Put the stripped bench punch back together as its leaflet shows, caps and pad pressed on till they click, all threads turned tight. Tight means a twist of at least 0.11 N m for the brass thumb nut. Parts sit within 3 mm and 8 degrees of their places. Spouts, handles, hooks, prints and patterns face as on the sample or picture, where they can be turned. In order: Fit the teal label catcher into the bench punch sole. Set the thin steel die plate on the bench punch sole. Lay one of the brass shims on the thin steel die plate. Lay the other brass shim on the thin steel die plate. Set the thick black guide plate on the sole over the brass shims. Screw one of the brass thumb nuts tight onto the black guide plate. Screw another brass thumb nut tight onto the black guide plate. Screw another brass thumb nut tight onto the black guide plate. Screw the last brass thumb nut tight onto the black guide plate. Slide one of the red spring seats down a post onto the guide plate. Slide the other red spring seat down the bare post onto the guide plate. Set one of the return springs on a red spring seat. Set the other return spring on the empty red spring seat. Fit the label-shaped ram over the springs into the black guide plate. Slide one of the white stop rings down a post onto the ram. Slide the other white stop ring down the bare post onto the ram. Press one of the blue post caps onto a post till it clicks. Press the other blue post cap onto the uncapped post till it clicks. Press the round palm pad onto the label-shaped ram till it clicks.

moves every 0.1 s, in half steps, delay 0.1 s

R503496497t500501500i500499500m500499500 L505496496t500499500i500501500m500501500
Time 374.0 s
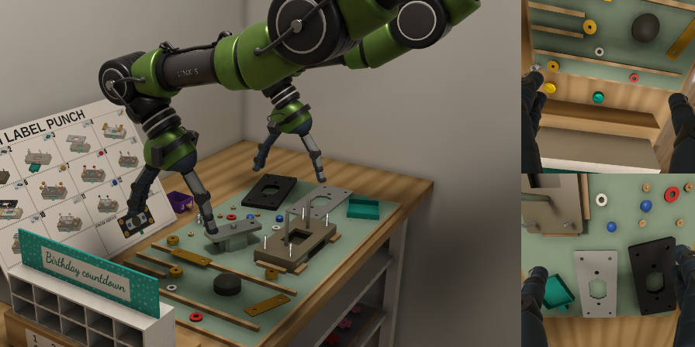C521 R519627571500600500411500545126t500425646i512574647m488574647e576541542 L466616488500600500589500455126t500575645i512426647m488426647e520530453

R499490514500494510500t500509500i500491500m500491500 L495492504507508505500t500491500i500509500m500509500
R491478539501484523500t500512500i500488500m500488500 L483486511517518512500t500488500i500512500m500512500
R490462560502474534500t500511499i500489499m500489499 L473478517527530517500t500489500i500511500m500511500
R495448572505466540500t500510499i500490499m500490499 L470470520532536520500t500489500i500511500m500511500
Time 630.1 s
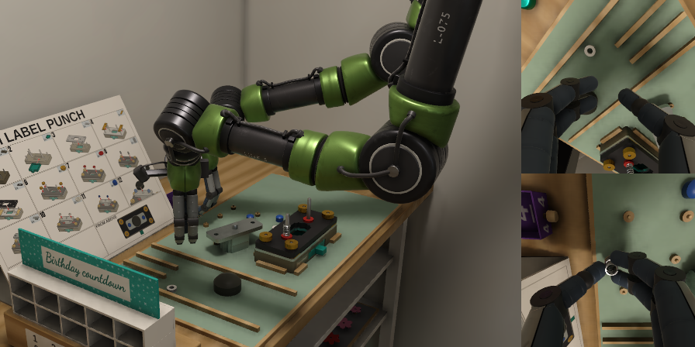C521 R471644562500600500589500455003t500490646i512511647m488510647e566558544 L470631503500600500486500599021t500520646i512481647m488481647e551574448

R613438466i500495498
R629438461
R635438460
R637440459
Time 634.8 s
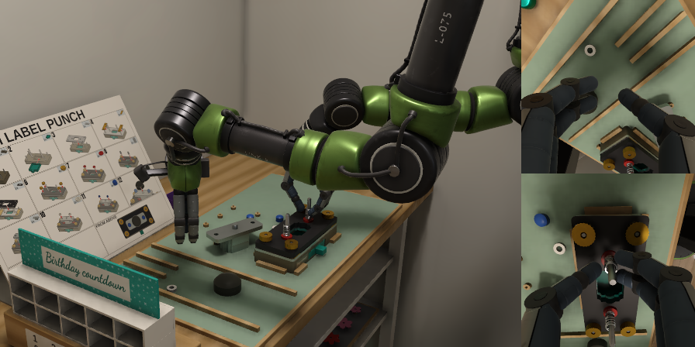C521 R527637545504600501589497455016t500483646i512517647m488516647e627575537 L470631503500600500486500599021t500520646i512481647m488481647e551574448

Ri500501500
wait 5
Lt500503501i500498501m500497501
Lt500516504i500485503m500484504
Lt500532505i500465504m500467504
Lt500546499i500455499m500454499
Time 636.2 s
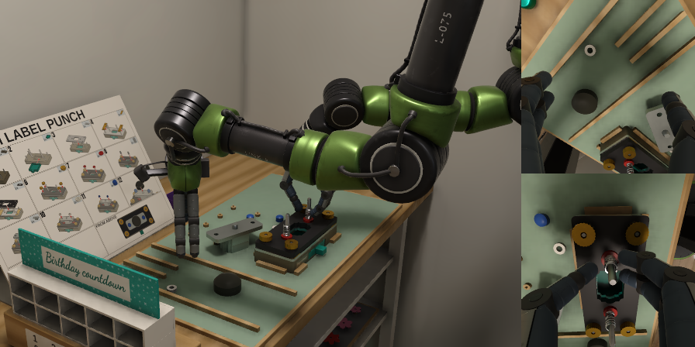C521 R527637545504600501589497455021t500480646i512519647m488519647e627575537 L470631503500600500486500599123t500571647i512431648m488431648e551574448

hold
R502486499 Lt500492500i500508500m500508500
R502472499 Lt500488500i500511500m500512500
R499450498 Lt500489499i500511499m500511499
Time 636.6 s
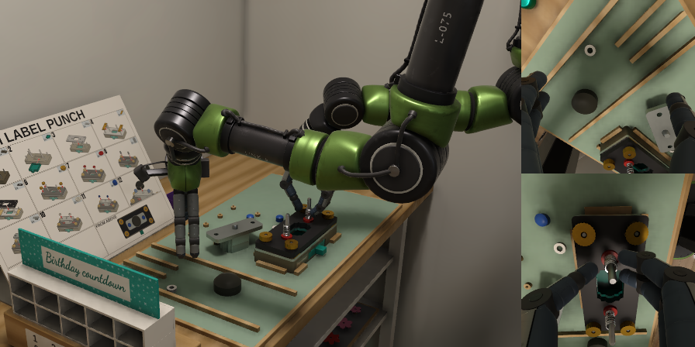C521 R527636545504600501589497455021t500480646i512519647m488519647e627575537 L470631503500600500486500599121t500570646i512432647m488432647e551574448

R488438496500504500500t500497500i500503500m500503500 Lt500490499i500510499m500510499
R458448488501518502500t500488500i500512500m500511500 Lt500489500i500511500m500511500
R426472479501532502500t500485500i500515500m500515500 Lt500488500i500512500m500512500
R399502472502542503500 Lt500488500i500512500m500512500
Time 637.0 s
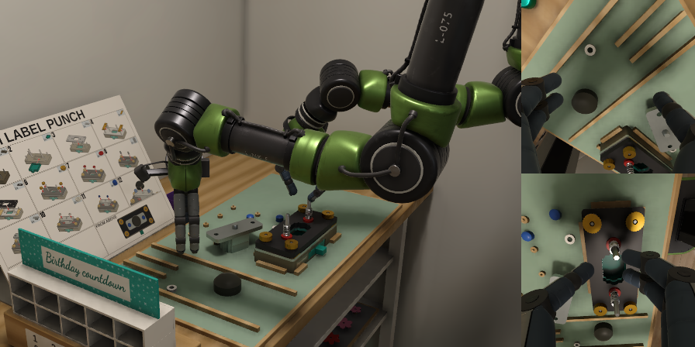C521 R524628544504600501586497450035t500473646i512525647m488525647e624575537 L470630503500600500486500599092t500556646i512446647m488446647e551574448

R383520468500546504500 Lt500489496i500512495m500512495
R380528468500548504500 Lt500488491i500512490m500512490
R387526468500546504500 Lt500486485i500513485m500513485
R403524472500540504500 Lt500488488i500511489m500511489
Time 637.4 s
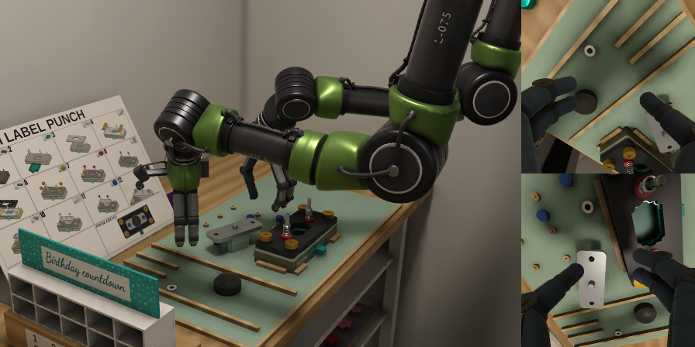C521 R504631539502600501570499429052t500465646i512534647m488534647e604574535 L470631503500600500486500599059t500540639i512463639m488463639e551574448

R423520477500532504500 Lt500489493i500510494m500510494
R452524487499522503500 Lt500490497i500510498m500509498
R478524495 Lt500494499m500508499
R495520499 Lt500494500i500505500
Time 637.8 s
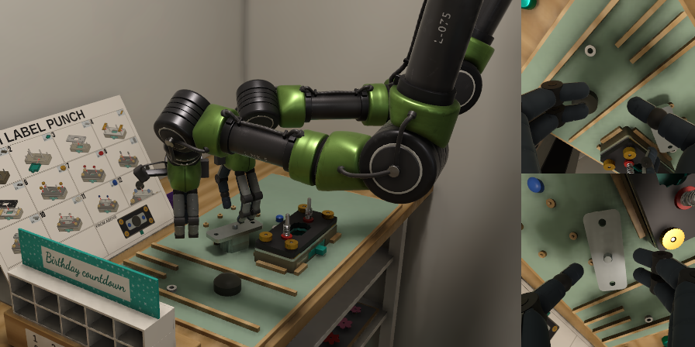C521 R491635536501600500556500417052t500465646i512534647m488534647e586569532 L470631503500600500486500599032t500525630i512476631m488476631e551574448

Lt500495500i500505500m500505500
Lt500498499i500502499m500501499
Lt500492496i500507498m500506498
Lt500497498i500502499m500502499
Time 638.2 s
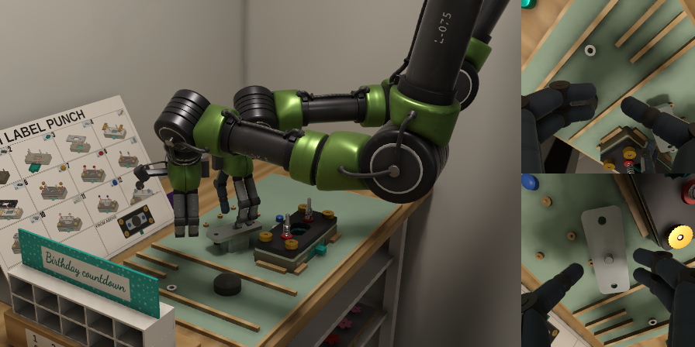C521 R491637536501600500555500417052t500465646i512534647m488534647e585568532 L470631503500600500486500599023t500521629i512481630m488480630e551574448

Lt500493497i500505498m500505498
R503504501501496502500 Lt500502502i500499501m500499501
R504512500501490502500
R504522500499486503500 Lm500498502
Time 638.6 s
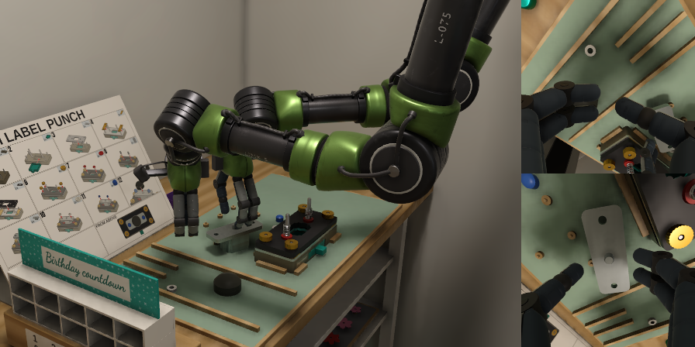C521 R490638536500600501556500417052t500465646i512534647m488534647e585568532 L470631503500600500486500599015t500516628i512484630m488483629e551574448

R504532500498488501500
R504534500
R503530501 Li500499500
R503520501
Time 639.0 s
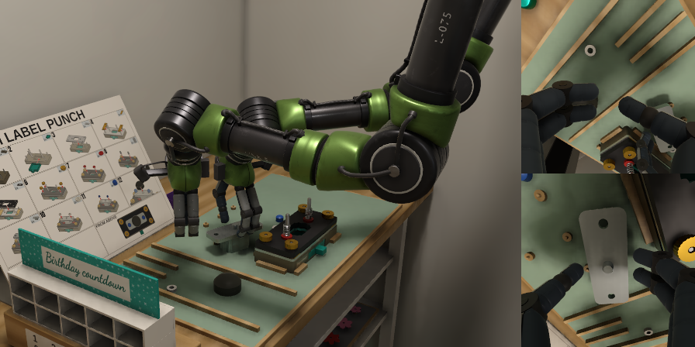C521 R491643535500600500561500421052t500465646i512534647m488534647e586568532 L470631503500600500486500599019t500519629i512483630m488482631e551574448

hold
hold
hold
Rt500506500i500494500m500494500
hold
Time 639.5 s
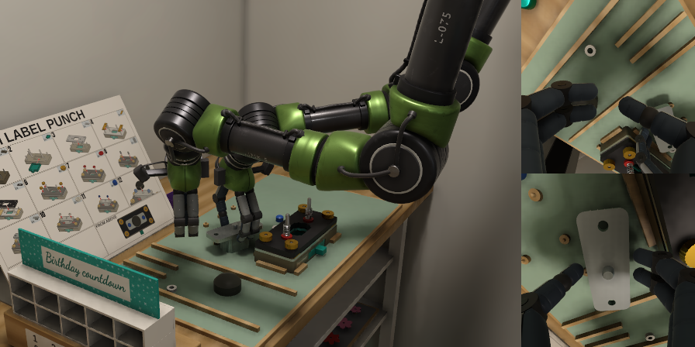C521 R491645535500600500561500421052t500465646i512534647m488534647e585568532 L470631503500600500486500599019t500519629i512482630m488482631e551574448

Rt500506500i500494500m500494500
Rt500506499i500494499m500494499
Rt500501499i500499499m500497499
Rt500511497i500492498m500492498
Rt500521493i500484495m500484495
Rt500528489i500478493m500478493
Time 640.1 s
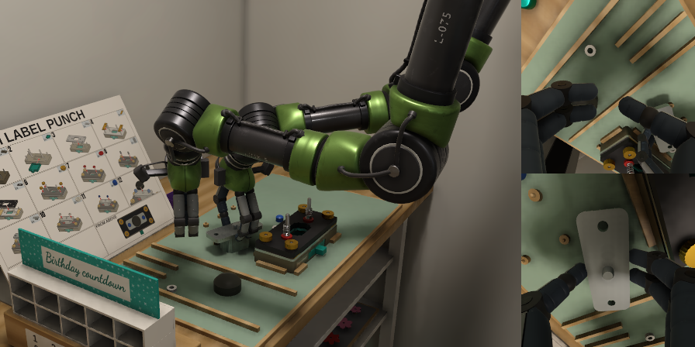C521 R491645535500600500561500421041t500470646i512529647m488528647e585568532 L470631503500600500486500599019t500519629i512482630m488482631e551574448

hold
Rt500526490
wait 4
R501496502
R501494502
hold
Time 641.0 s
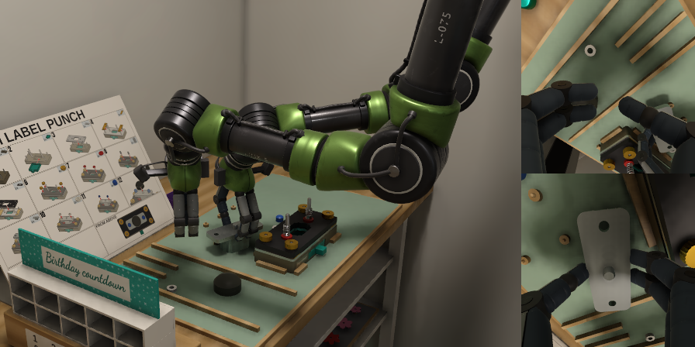C521 R491645536500600500561500421038t500473644i512528646m488528646e585568532 L470631503500600500486500599019t500519629i512482630m488482631e551574448

hold
hold
R502482499
R503462498
R504434500
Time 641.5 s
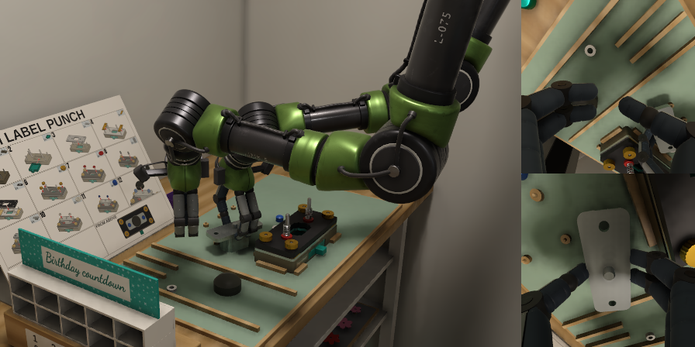C521 R491645536500600500561500421038t500473644i512528646m488528646e585568532 L470631503500600500486500599019t500519629i512482630m488482631e551574448

R510412501500498500500
R531402500500490500500
R557404501500482500500
R596420500500470500500
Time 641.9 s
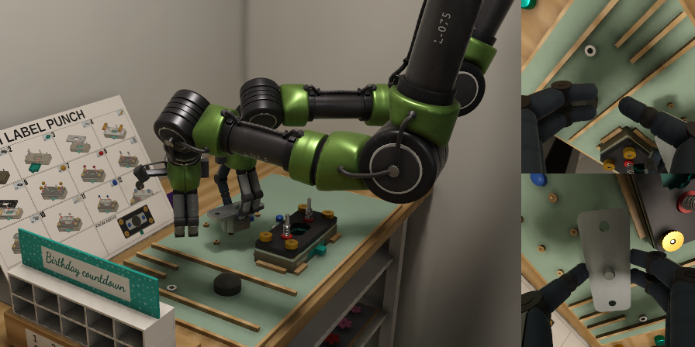C521 R492632536500600500562500422038t500473644i512528646m488528646e589570533 L470631503500600500486500599019t500519629i512482630m488482631e551574448

R622434501500462500500
R637450501502456499500
R631464500502458499500
R596504500500468500500
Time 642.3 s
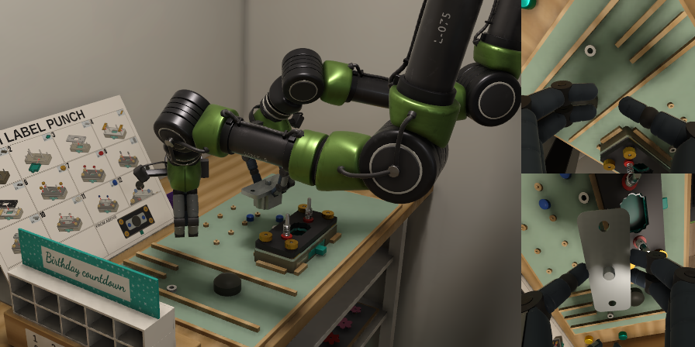C521 R510620536500600500577500436038t500473644i512528646m488528646e609575535 L470631503500600500486500599019t500519629i512482630m488482631e551574448

R556542499
R521560499
R506552499500498500500
R502530499
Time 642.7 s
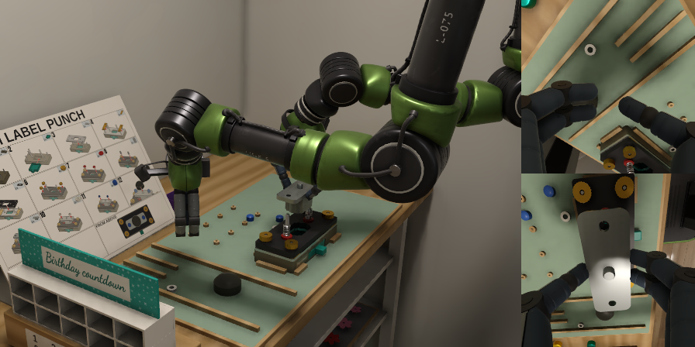C521 R522624536500600500585500447038t500473644i512528646m488528646e623575537 L470630503500600500486500599019t500519629i512482630m488482631e551574448

hold
hold
hold
hold
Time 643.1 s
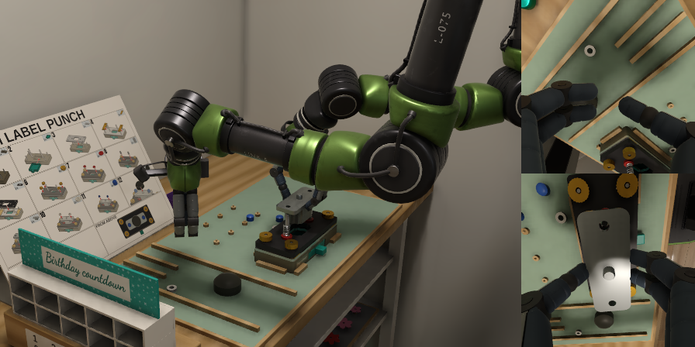C521 R522628535500600500585500448038t500473644i512528646m488528646e623575537 L470631503500600500486500599019t500519629i512482630m488482631e551574448

hold
hold
hold
R502498499
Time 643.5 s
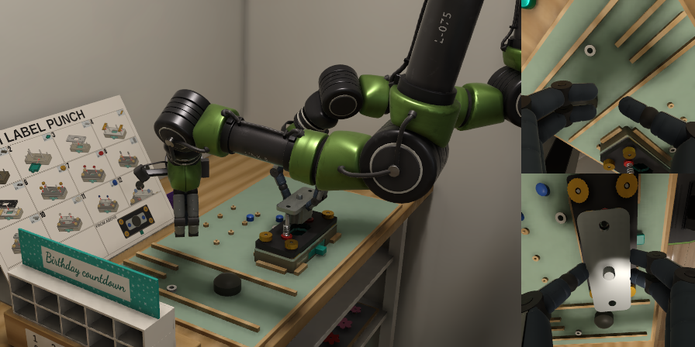C521 R522628536500600500585500448038t500473644i512528646m488528646e623575537 L470631503500600500486500599019t500519629i512482630m488482631e551574448

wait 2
R500504500499500498500t500525491i500478493m500478493
R500510500497500495500
R500514500
R500516500
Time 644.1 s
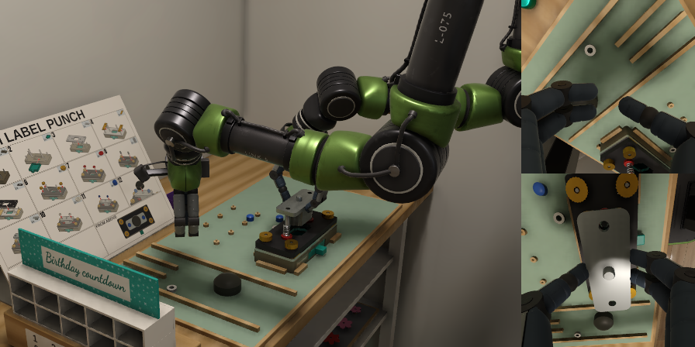C521 R522630535501600499585499448038t500473645i512528646m488528646e623575537 L470631503500600500486500599019t500519629i512482630m488482631e551574448

R502520499
R503524501
R503522501
R503520501
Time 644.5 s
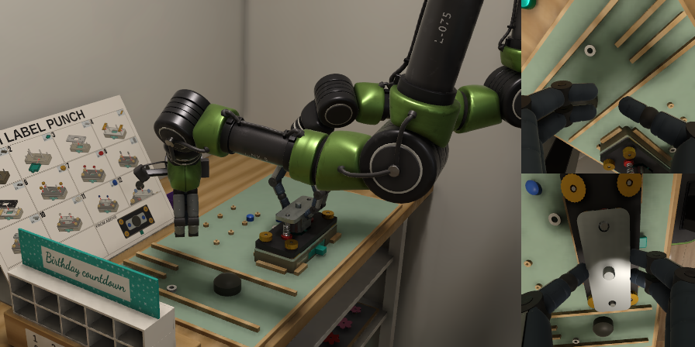C521 R522633536502600499585498448038t500473645i512528646m488528646e622575537 L470631503500600500486500599019t500519629i512482630m488482631e551574448

hold
R502504499
hold
hold
hold
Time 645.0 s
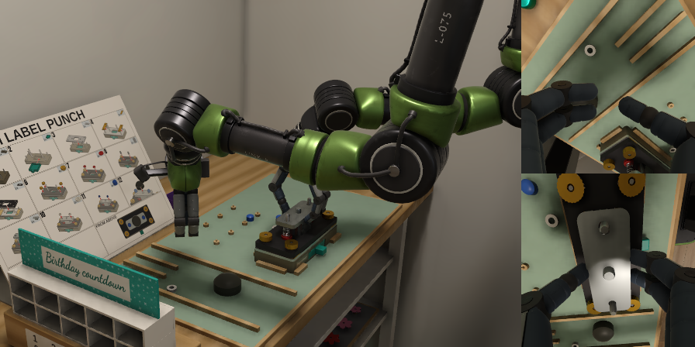C521 R522636536502600499585498448039t500472645i512528646m488528647e622575537 L470631503500600500486500599019t500519629i512482630m488482631e551574448

R502500499t500513496i500489497m500488497
Rt500501500i500499500m500499500
Rt500499500i500501500m500501500
Rt500498500i500503500m500503500
Rt500497500i500503500m500503500
hold
Rt500498500m500502500
Rt500498500i500501500
Ri500501500
Rt500498501
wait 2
R503484501 L501502497500514500500
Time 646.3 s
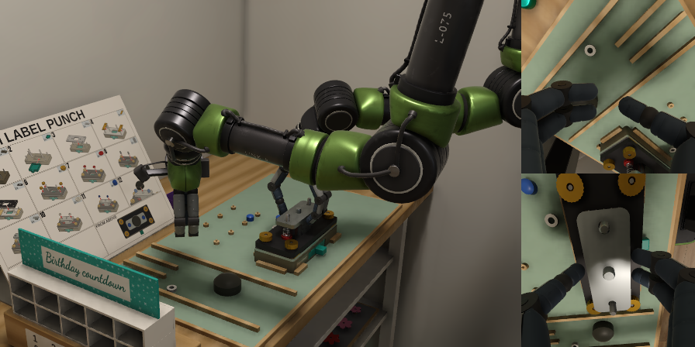C521 R522636536502600499585498448049t500466645i512532646m488533647e622575537 L470631503500600500486500599019t500519629i512482630m488482631e551574448

R503466501 L500504496500532500500
R503438501 L499508494500552500500
R505420504500502500500t500504500i500496500m500496500 L498512492500566500500
R516422530500510500500t500512500i500488500m500488500 L497514490499576498500
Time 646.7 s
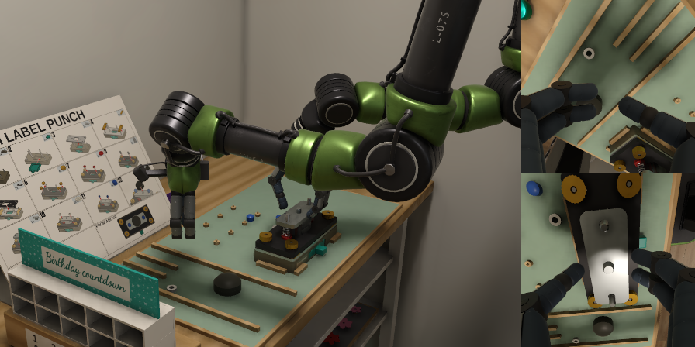C521 R522631536502600499585498448050t500466646i512532646m488533647e622575537 L469631502499600500501500600019t500519629i512482630m488482631e548574449

R530438561500518500500t500512500i500488500m500488500 L494514490499580498500
R547472596501528502500t500505500i500496500m500496500 L497514490501580497500
R556500618501536502500t500510497i500493498m500493498 L497514490502580499500
R561518631503540501500t500504500i500497500m500496500 L497514490502580499500
